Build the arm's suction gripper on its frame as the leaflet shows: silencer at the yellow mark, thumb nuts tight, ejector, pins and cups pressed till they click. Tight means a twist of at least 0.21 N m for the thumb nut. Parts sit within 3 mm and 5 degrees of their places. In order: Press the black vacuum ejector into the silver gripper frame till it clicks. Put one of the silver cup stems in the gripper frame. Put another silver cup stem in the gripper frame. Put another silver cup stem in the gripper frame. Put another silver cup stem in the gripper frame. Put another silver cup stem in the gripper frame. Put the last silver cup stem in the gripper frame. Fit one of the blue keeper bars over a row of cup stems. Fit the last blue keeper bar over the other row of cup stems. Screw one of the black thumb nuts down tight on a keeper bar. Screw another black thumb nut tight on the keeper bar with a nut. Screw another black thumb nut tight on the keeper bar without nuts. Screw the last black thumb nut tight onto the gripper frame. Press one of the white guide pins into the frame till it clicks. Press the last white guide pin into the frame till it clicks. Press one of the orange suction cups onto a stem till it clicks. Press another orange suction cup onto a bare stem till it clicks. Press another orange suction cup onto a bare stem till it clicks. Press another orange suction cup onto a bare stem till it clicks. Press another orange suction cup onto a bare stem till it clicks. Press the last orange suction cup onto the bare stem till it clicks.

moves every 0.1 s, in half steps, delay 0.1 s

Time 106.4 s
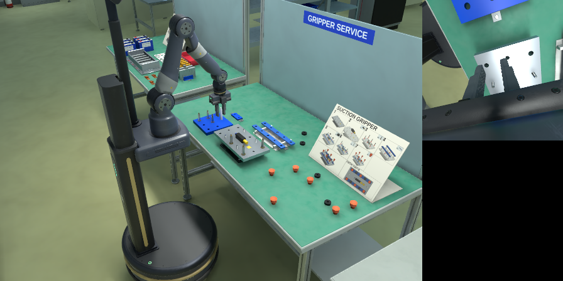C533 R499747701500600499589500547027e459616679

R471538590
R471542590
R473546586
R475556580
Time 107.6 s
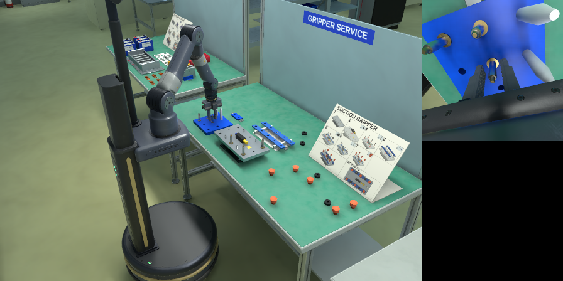C533 R487775738500600500588500547027e467638713

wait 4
R501498496
hold
hold
hold
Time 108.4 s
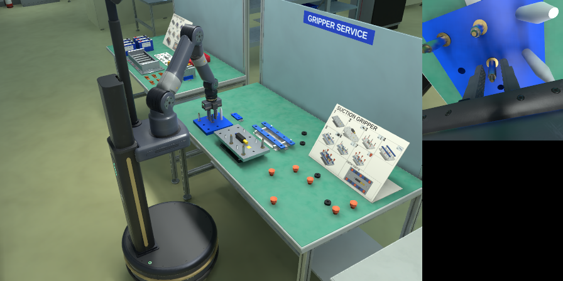C533 R487775738500600500589500547027e467637713

R498500499500500500472
hold
hold
R501498498
hold
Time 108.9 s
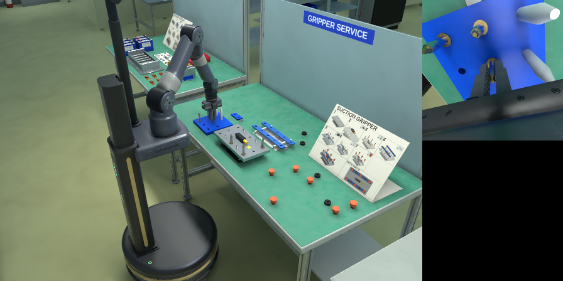C533 R487775738500600500588500547011e467637713

hold
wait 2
R499474497
R502448494
R513426479
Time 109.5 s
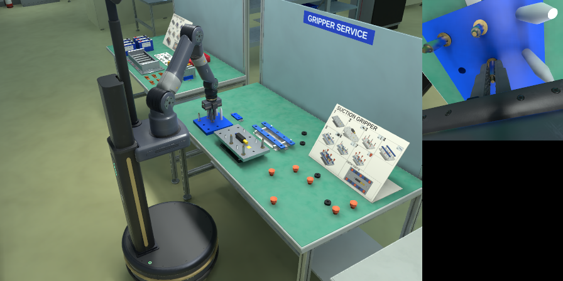C533 R487774738500600500589500547010e466636712

R528420461
R546428440
R556446424
R565460416
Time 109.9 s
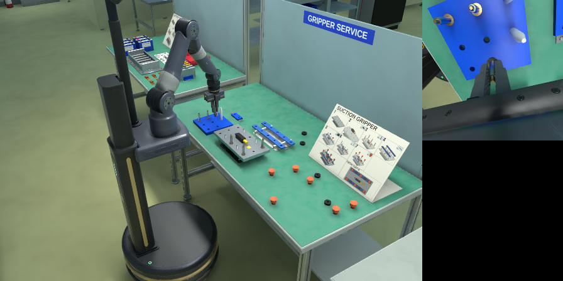C533 R492758733500600500588500547010e463625699

R567472415
R568482413
R568488411
R568492413
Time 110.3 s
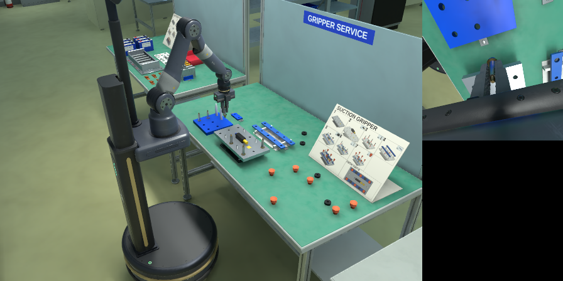C533 R506751715499600500589500547010e467622686

R568494411
R568498411
R570502412
R570510414
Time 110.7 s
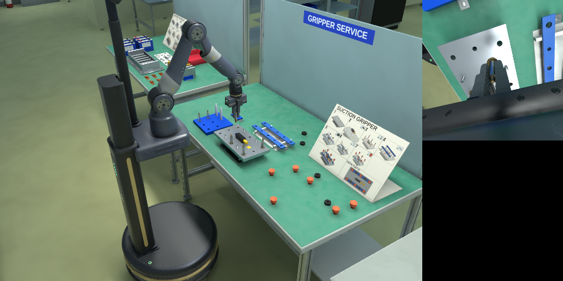C533 R522749693499600500589500546010e473623676

R563520420
R549532437
R531538460
R515530482
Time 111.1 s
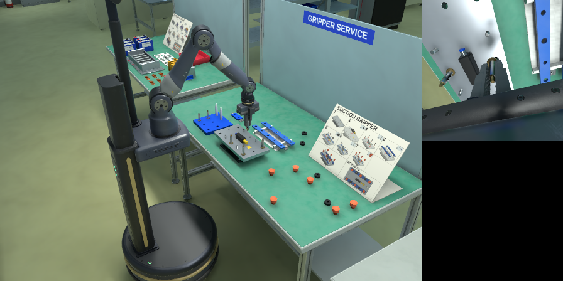C533 R536753676499600500589501546010e483628669

R504518495
hold
hold
R498498499
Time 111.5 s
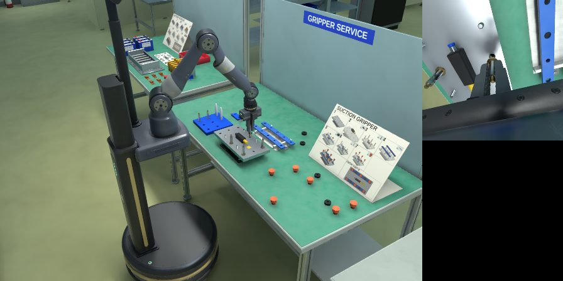C533 R538758674500600500588500547010e487632668

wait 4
R497498501
hold
hold
hold
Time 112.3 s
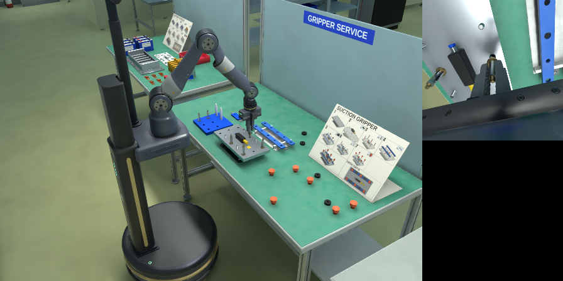C533 R537758674500600500589500547010e487631668

R498506499
R497512501
R497516501
R498518499
